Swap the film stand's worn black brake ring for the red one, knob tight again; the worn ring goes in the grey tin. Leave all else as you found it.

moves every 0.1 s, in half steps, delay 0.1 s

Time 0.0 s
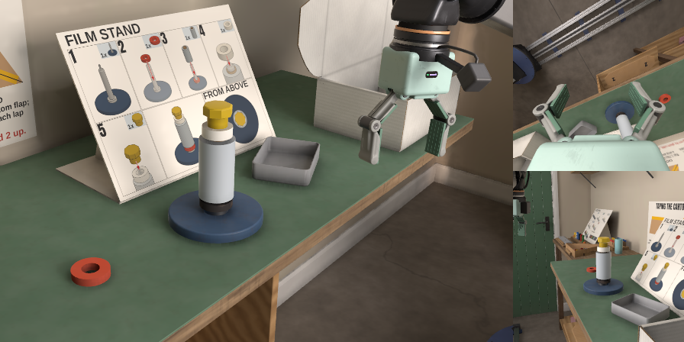C526 R552580429497599489413492451096e572532450

hold
R491498506498504499500
R480494515495510497500
R461490529490520493500
R446484541484530492500
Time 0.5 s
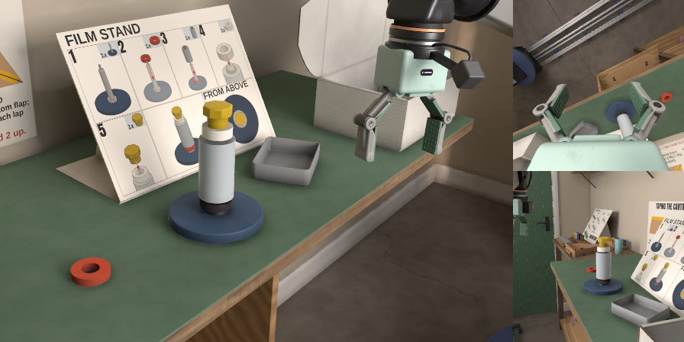C526 R550580430498599487411492454096e571532451

R437480549481536489500
R435478550478540490500
R437478549478542490500
R440478546477544491500
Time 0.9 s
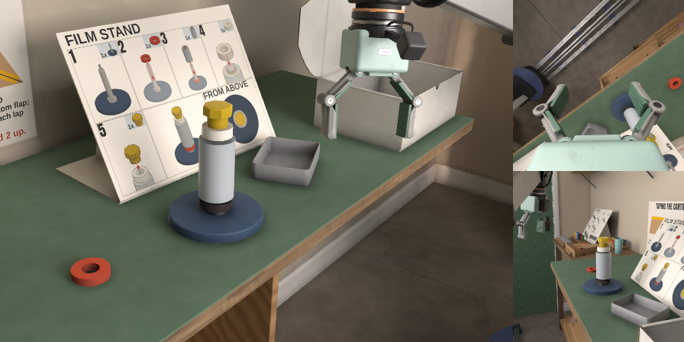C526 R540577438499597477404493474096e562530462

R441478544476544493500
R442478543475544495500
R442480543475542498500
R443480541474542499500
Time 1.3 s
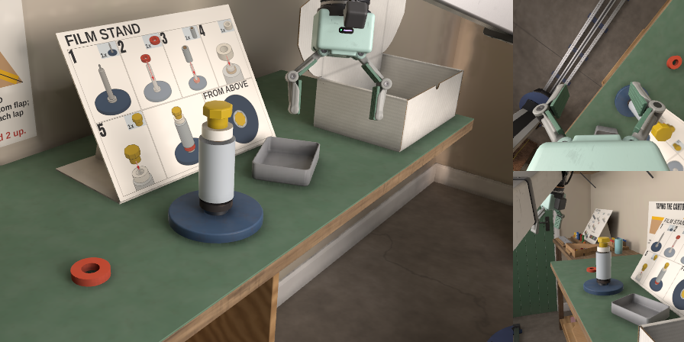C526 R531573445496593464400495499096e554528475

R443480541476542500500
R443480541474544502500
R442480543474544502500
R441482544475544505500
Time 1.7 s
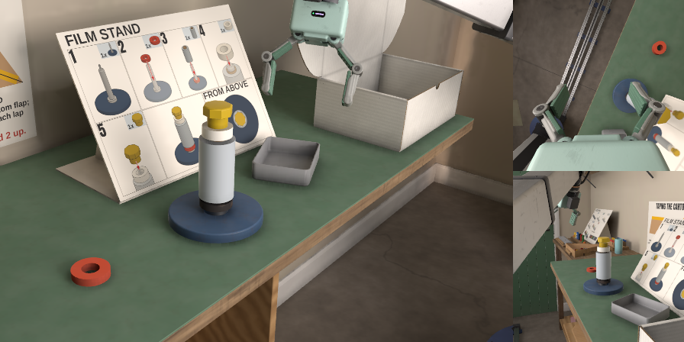C526 R521570452486587454403497524096e551528487

R440482546474542506500
R437482547474542509500
R434482552476542510500
R430484554478544511500
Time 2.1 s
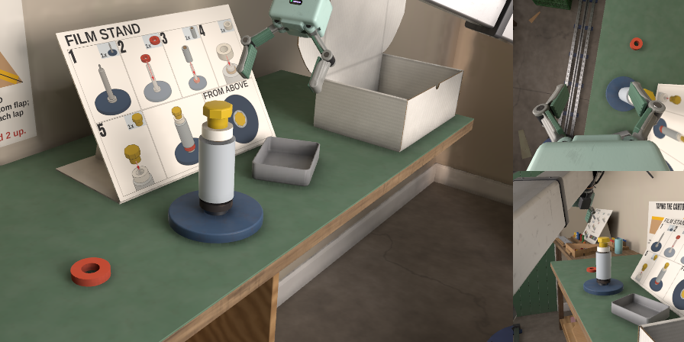C526 R511567460470579447412499547096e550530497

R422488558479540513500
R416492564482536512500
R420500561486526510500
R432506553
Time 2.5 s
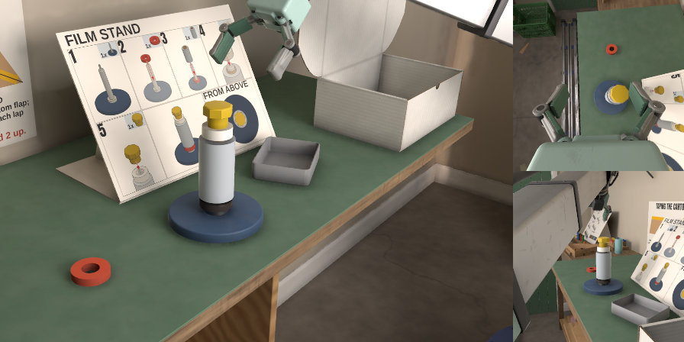C526 R497565471452570447426500567096e547533508

R456510536
hold
R491504506500502500500
hold
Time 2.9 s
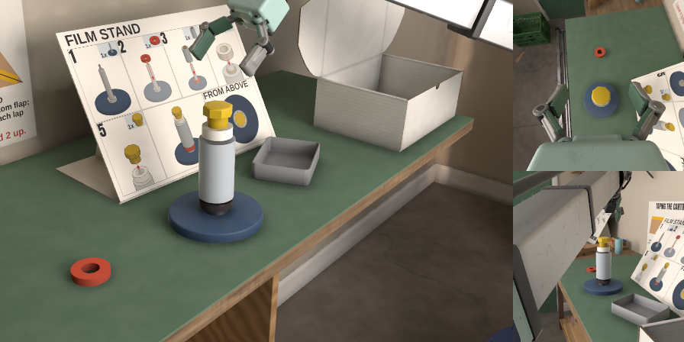C526 R492566475450569447427500569096e543535512

hold
R500500500
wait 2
R500504500505500496500
R499508502510502492500
